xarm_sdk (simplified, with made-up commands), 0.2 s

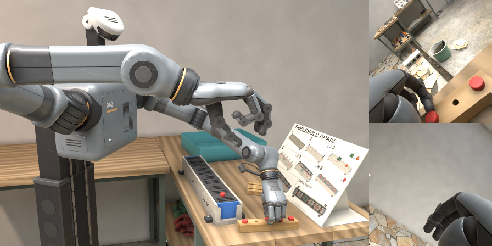R 589 -343 425, 45 22 -87, 79 37 50, 31, tips 17 23 124, 26 71 124, 6 70 124, -13 40 66. L 634 65 28, 2 -3 -100, -39 92 -3, 6, tips 17 -29 107, 25 -59 108, 6 -44 73, -13 -40 65. Base. Camera 645 -904 565, -30 93 -21, 95 31 0
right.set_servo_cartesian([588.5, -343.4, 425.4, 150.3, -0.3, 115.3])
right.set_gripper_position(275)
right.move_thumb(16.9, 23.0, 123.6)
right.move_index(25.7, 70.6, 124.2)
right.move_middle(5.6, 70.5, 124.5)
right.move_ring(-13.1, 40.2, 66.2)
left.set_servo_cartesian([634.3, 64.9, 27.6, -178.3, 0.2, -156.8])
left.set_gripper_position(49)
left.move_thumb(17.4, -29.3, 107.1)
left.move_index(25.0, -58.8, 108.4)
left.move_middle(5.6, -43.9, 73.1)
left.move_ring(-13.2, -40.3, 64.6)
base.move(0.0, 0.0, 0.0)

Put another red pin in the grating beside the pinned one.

right.set_servo_cartesian([588.4, -343.3, 425.5, 150.3, -0.3, 115.3])
right.move_thumb(17.1, 23.2, 123.6)
right.move_index(25.1, 69.9, 124.1)
right.move_middle(5.6, 70.8, 124.4)
right.move_ring(-13.3, 40.0, 66.0)
left.set_servo_cartesian([634.0, 65.1, 32.9, -178.3, 0.2, -156.8])
left.set_gripper_position(0)
left.move_thumb(18.4, -33.9, 106.3)
left.move_index(25.0, -54.8, 107.4)
left.move_middle(5.6, -43.9, 70.3)
left.move_ring(-13.2, -40.3, 61.7)
